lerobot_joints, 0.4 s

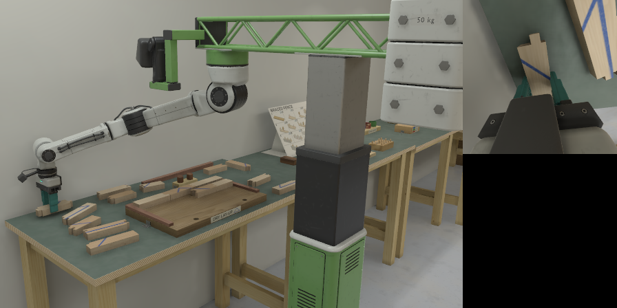R joints -17 72 -95 52 78 -75 160, 852 407 27, 0 0 -100, -100 -3 0, 41. Torso joints 501. Base. Camera -752 1124 677, 66 -70 -26, -73 -69 1
{"j1.pos": -16.8, "j2.pos": 71.8, "j3.pos": -95.0, "j4.pos": 52.5, "j5.pos": 78.1, "j6.pos": -74.9, "j7.pos": 159.9, "grip.pos": 43, "t1.pos": 501.1, "forward.pos": 0.0, "left.pos": 0.0, "turn_left.pos": 0.0}

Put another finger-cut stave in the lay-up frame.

{"j1.pos": -13.3, "j2.pos": 75.5, "j3.pos": -92.3, "j4.pos": 60.6, "j5.pos": 78.4, "j6.pos": -80.7, "j7.pos": 163.5, "grip.pos": 33, "t1.pos": 501.1, "forward.pos": 0.0, "left.pos": 0.0, "turn_left.pos": 0.0}
